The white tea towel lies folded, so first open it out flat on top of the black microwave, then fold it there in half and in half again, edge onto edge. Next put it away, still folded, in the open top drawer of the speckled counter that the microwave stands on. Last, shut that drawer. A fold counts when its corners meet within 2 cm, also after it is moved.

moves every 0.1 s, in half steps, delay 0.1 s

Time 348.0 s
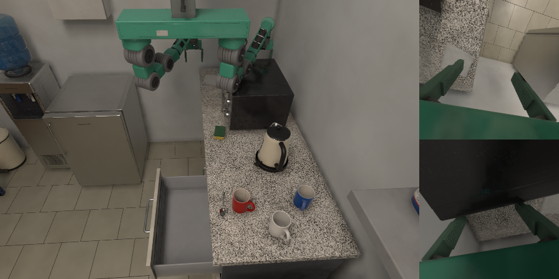C543 R596702669500600500400500494104e550674595 L475707679500600500400500494104e434670598

hold
R500498500 L500498500
R500490500e500490500 L500490500e500490500
R500478500e500478500 L500478500e500478500
R500466500e500466500 L500466500e500466500
R500458500e500458500 L500456500e500458500
R500448500e500450500 L500448500e501450501
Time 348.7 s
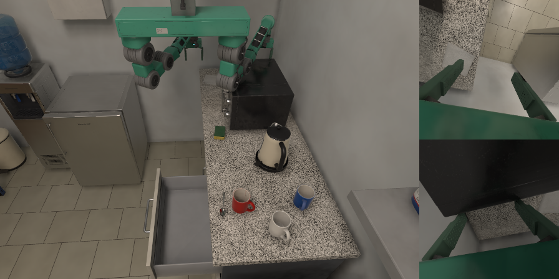C543 R596698669500600500400500494104e550671595 L475703679500600500400500494104e434666598

R500442500e500444500 L500442500e501446501
R500442500e500444500 L500444500e501446501
R500446500e500446500 L500446500e500448500
R500450500e500450500 L500450500e500450500
R500452500e500452500 L500452500e500452500
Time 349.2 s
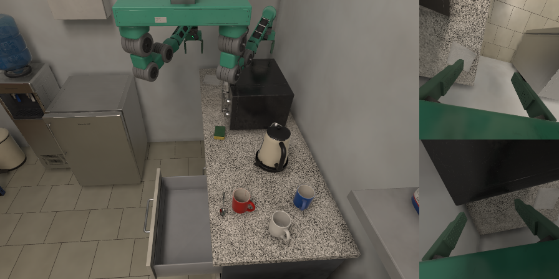C543 R596684669500600500400500494104e550657595 L475690679500600500400500494104e434653598

R500452500e500452500 L500454500e500452500
R500452500e500452500 L500452500e500452500
R500452500e500452500 L500452500e500452500
R500454500e500454500 L500452500e500452500
R500454500e500454500 L500454500e500452500
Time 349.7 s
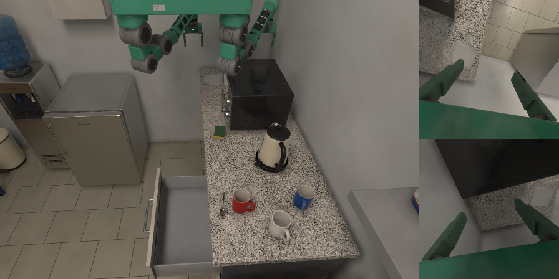C543 R596673669500600500400500494104e550646595 L475678679500600500400500494104e434642598

R500454500e500454500 L500454500e500452500
R500452500e500452500 L500454500e500454500
R500454500e500454500 L500454500e500454500
R500454500e500454500 L500452500e500454500
R500454500e500454500 L500454500e500454500
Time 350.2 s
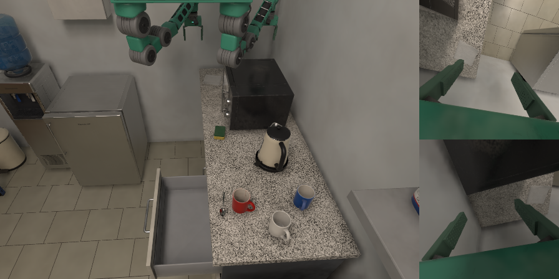C543 R596661669500600500400500494104e550634595 L475667679500600500400500494104e434630598

R500456500e500454500 L500454500e500454500
R500454500e500454500 L500456500e500454500
R500456500e500456500 L500456500e500454500
R500460500e500460500 L500460500e500458500
R500470500e500466497 L500468500e500464497
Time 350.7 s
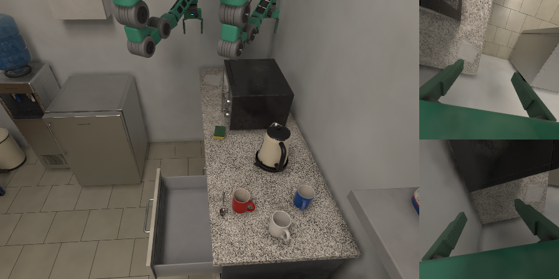C543 R596650669500600500400500494104e550623595 L475656679500600500400500494104e434619598

R500480500e500478497 L500480500e500476497
Re500490497 Le500488497
hold
hold
hold
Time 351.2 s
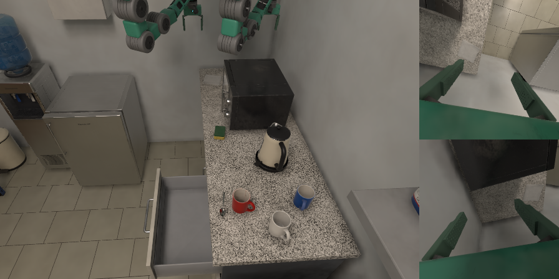C543 R596646669500600500400500494104e550618595 L475651679500600500400500494104e434614598

R489504492500498500460 L480502486500500500460
R473508482500496500460 L456508471500500500460
R456516471500494500460 L429516453500500500460
R451518470500492500500e481510476 L416520443e455552440
R466514478500494500460e477512469 L406520436e455560434
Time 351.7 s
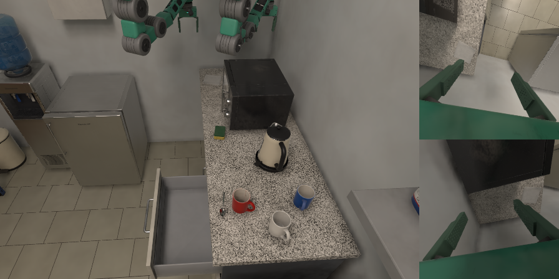C543 R590648666500600500400500491096e547620591 L466653673501600501400501494101e430617592

R486506489500496500460e488506483 L409520439499500501460e458556437
R497500497501500499460 L437514458499500501460
R500500500500500500460 L473508482499500501460
R501498501500500500462 L497500497499500501460
L500500500499500501465
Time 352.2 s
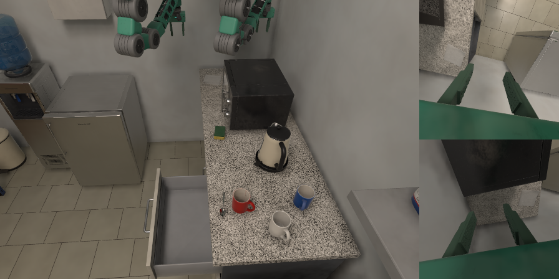C543 R587649664501600500401501489052e544622587 L451656663500600501400500494058e422627579

L500500500
R500500500
B500500499
B501500495
B501501488
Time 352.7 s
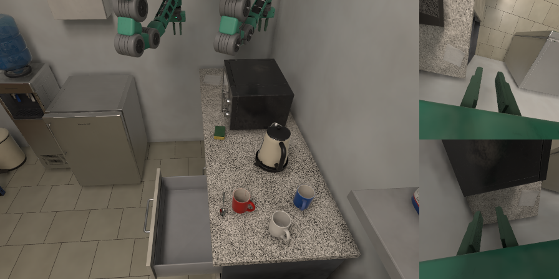C543 R587649663500600500401500489027e544622587 L451656663500600500400500494027e422627580

B502502480
B503503473
B504503467
B504503460
B504504454
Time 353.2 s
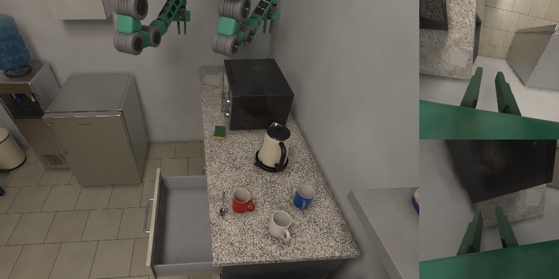C543 R595649654500600500400500498027e545622583 L459656666500600500400500503027e422626585

B505504448
B506505442
B507505437
B507506433
B507506429
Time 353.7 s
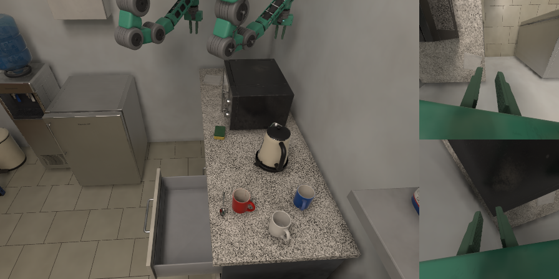C543 R609649629500600500402500519027e546622571 L479656670500600500403500524027e426626597

B508506424
B509506420
B509506418
B509507416
B509507413
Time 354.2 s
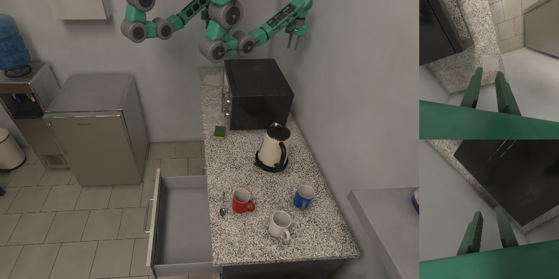C543 R620649592501600500411500546027e543622554 L507656668500600500413500550027e435626613

B509507413
B509507414
B509507412
B509507413
B509507414
